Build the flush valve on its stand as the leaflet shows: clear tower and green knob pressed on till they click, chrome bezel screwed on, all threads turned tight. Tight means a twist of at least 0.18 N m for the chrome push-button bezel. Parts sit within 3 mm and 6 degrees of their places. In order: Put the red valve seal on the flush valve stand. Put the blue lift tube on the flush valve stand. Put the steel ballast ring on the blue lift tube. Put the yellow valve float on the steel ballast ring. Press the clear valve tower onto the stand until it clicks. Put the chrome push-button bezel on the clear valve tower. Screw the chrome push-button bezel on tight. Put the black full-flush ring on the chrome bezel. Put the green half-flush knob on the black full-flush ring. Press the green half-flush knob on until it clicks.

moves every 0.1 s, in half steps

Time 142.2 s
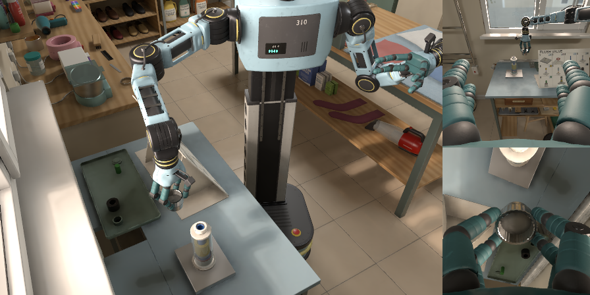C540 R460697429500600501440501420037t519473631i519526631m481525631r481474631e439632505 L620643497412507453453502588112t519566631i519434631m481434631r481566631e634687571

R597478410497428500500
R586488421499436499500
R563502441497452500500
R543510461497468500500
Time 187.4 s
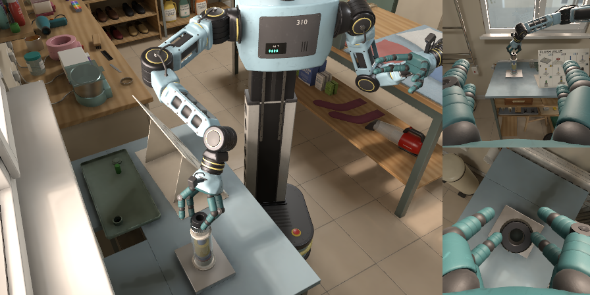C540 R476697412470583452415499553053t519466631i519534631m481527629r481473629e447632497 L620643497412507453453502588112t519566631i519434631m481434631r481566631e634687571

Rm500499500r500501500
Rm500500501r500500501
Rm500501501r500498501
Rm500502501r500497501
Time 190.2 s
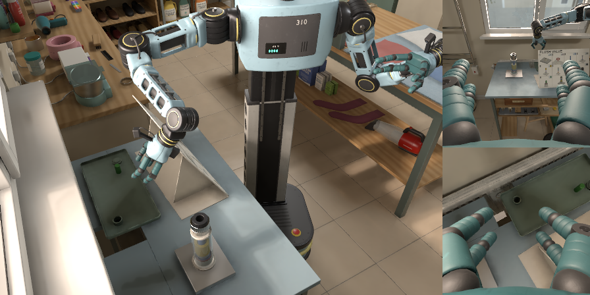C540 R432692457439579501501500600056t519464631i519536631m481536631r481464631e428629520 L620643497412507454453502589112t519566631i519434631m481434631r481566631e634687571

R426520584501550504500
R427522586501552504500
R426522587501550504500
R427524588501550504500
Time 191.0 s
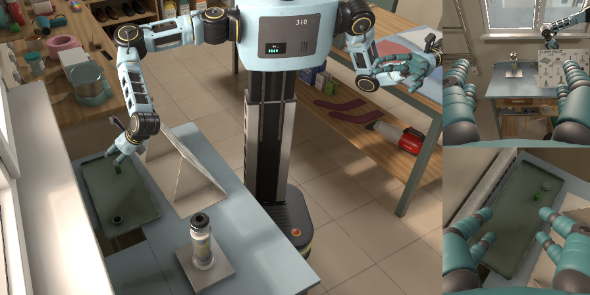C540 R407701485446577535555500584056t519464631i519536631m481536631r481464631e422629535 L620643497412507454453502589112t519566631i519434631m481434631r481566631e634687571

R427542597503548503500
R427550600503548503500
R430558602503548503500
R437568604503546503500
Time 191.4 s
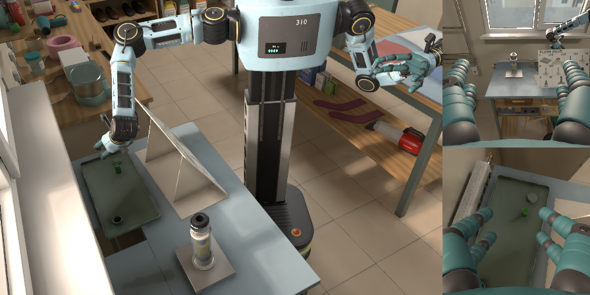C540 R395709501457575550575499566056t519464631i519536631m481536631r481464631e421629539 L620643497412507453453502589112t519566631i519434631m481434631r481566631e634687571

R450576597501540504500
R467586588500532503500
R484588568500522503500
R498586542
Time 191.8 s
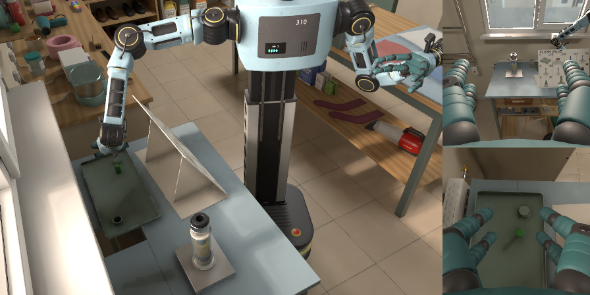C540 R389723515467574559587500549056t519464631i519536631m481536631r481464631e421631539 L619643497412507453453502588112t519566631i519434631m481434631r481566631e634687570

R503574523
R506560508e512520465
R504542504
hold
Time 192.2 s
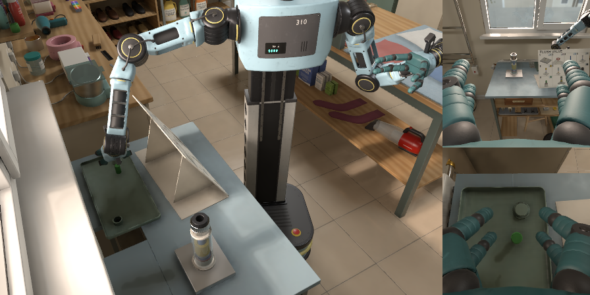C540 R389734518468574560588500547056t519464631i519536631m481536631r481464631e423636533 L619643497412507453453502588112t519566631i519434631m481434631r481566631e634687571

hold
hold
hold
hold
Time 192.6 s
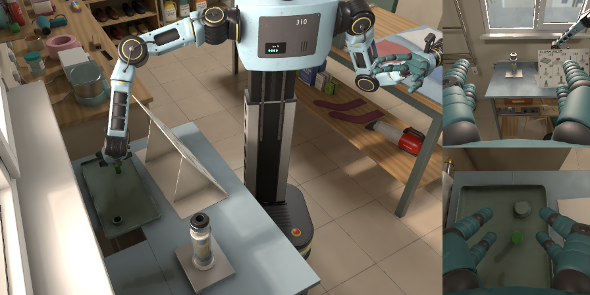C540 R389735518468574559588500547056t519464631i519536631m481536631r481464631e423636532 L620643497412507453453502588112t519566631i519434631m481434631r481566631e634687571

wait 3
R501498501
hold
hold
R504512501t500511500i500489500m500489500r500511500
R504526501t500503500i500495500m500495500r500505500
R503536503t500503500
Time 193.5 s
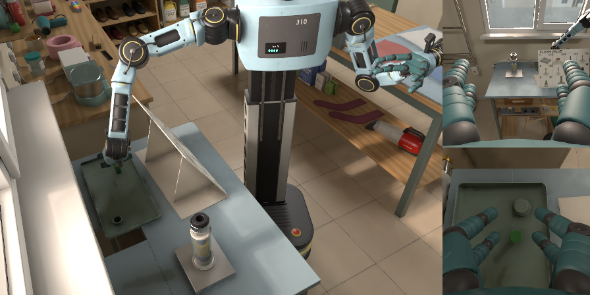C540 R389738518468574559588500547045t519469631i519530631m481530631r481470631e424637531 L620643497412507453453502588112t519566631i519434631m481434631r481566631e634687571

R501534501t500505500i500495500m500495500r500505500
R503522503t500505499i500495499m500495499r500505499
Rt500504500i500496500m500496500r500504500
Rt500503499i500496499m500496499r500504499
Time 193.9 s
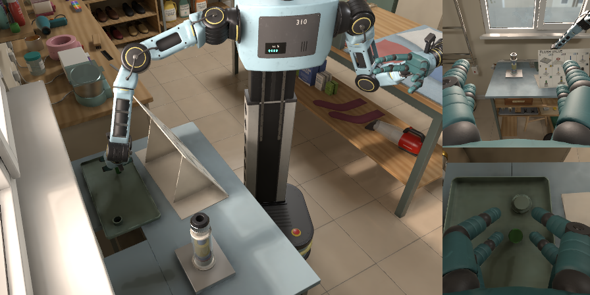C540 R389741518468574560588500547036t519474631i519526631m481526631r481474631e425640528 L619643497412507453453502588112t519566631i519434631m481434631r481566631e634687571

Rt500506499i500491499m500492499r500508499
Rt500502500i500498500m500498500r500502500
Rt500499501i500502501m500502501r500498501
Rt500503501i500497501m500497501r500503501
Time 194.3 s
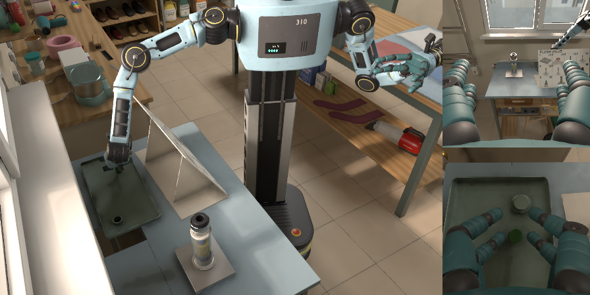C540 R389741518468574559588500547031t519476631i519523631m481523631r481477631e425640528 L620643497412507453453502589112t519566631i519434631m481434631r481566631e634687571

hold
Rt500505500i500495500
Rt500505500i500495500m500495500r500505500
Rt500505500i500495500m500495500r500505500
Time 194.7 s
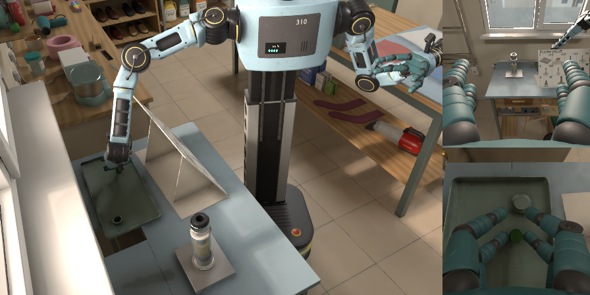C540 R389741518468574559588500547018t519483631i519517631m481518631r481482631e425640528 L620643497412507453453502588112t519566631i519434631m481434631r481566631e634687571

Rt500502499i500497499m500498499r500503499
Rt500504498i500494497m500493497r500507497
Rt500506497i500490495m500489495r500512495
R499490499i500490496m500488495r500512495
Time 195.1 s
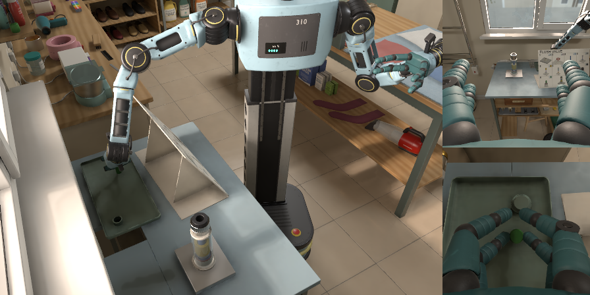C540 R389741518468574559588500547005t519489629i519509628m481516630r481484630e425640528 L620643497412507453453502588112t519566631i519434631m481434631r481566631e634687571

R496474496t500504499m500488496
R494452483500498500500
R498430465500494500500i500499500
R509416442500486500500
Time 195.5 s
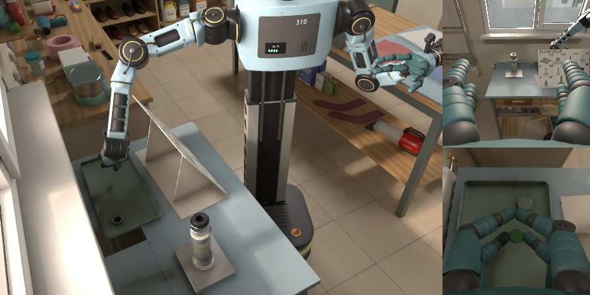C540 R389734514467574559587500549000t519491628i519506627m481516630r481484630e424637530 L619643497412507453453502588112t519566631i519434631m481434631r481566631e634687571

R525408421500478500500
R540410408500470500500
R553414401500464500500
R563420396500460500500
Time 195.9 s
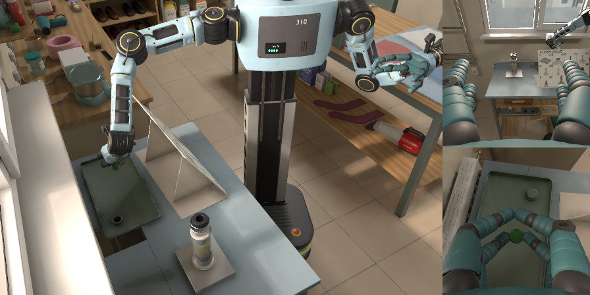C540 R395720500458575552578500563000t519491628i519506627m481516630r481484630e423632532 L620643497412507453453502588112t519566631i519434631m481434631r481566631e634687571

R571424396501456501500
R577430396501454501500
R580434396501452501500
R583440399500450500500
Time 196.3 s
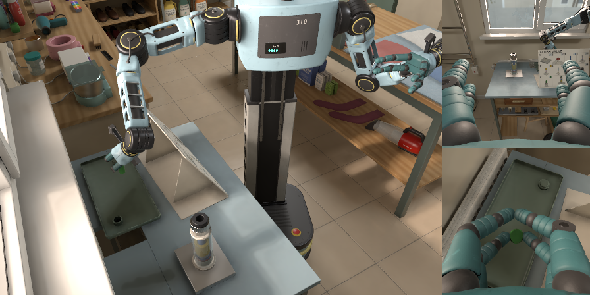C540 R407708482446574540559500581000t519491628i519506627m481516630r481484630e424631528 L620643497412507453453502588112t519566631i519434631m481434631r481566631e634687571

R583444399500450500500
R583448404500450500500e521488450
R580450407500450500500
R578454412500448500500
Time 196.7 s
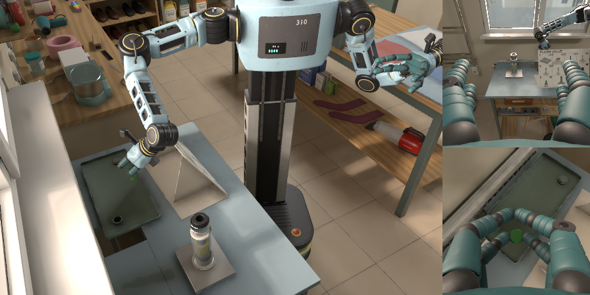C540 R420700466437574523534500594000t519491628i519506627m481516630r481484630e427630520 L620643497412507453453502588112t519566631i519434631m481434631r481566631e634687571

R576456414500448500500
R574460419500450500500
R574462422500450500500
R574466422500450500500
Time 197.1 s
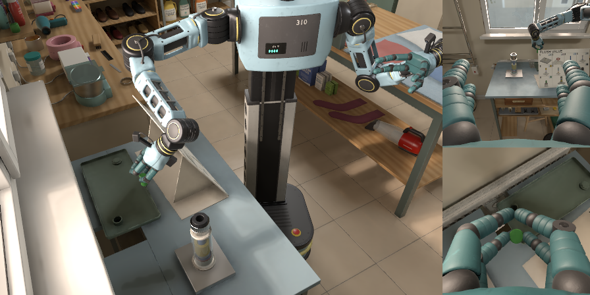C540 R432694452433574505506500600000t519491628i519506627m481516630r481484630e431628513 L620643497412507453453502588112t519566631i519434631m481434631r481566631e634687571

R573466423500448500500
R570468426500448500500
R570470429499450499500
R569472430499450499500
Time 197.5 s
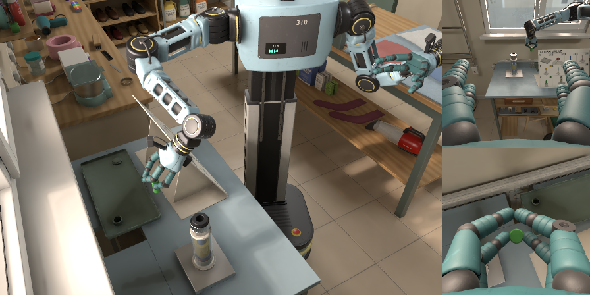C540 R444689440434574486478499598000t519491628i519506627m481516630r481484630e436627508 L620643497412507453453502588112t519566631i519434631m481434631r481566631e634687571

R567474432499450499500
R566476433499448499500
R567478434497448500500e521488476
R566480436497448500500e521488479
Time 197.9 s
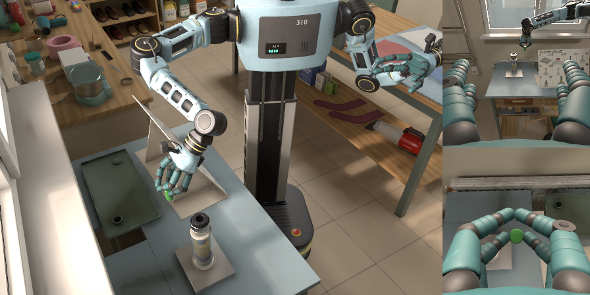C540 R455685428441574468452499587000t519491628i519506627m481516630r481484630e439626504 L620643497412507453453502588112t519566631i519434631m481434631r481566631e634687571

R566482439499450499500e521488479
R565484440500450500500
R563488441500450500500
R562492446499450499500
